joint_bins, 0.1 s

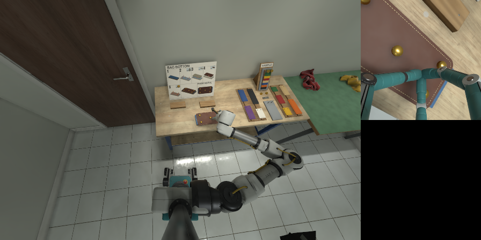R joints 81 70 -80 135 55 -85 138, 580 -303 903, 47 -10 -88, 24 -94 24, 0, tips 0 -4 200, 4 4 200, -5 4 199. Torso joints 278. Base. Camera 124 -9 1781, 44 1 -90, 1 -100 -1

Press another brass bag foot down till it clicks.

129 125 125 127 127 129 126 0 128 128 128 128 128 128 128 128 128 128 128 128 128
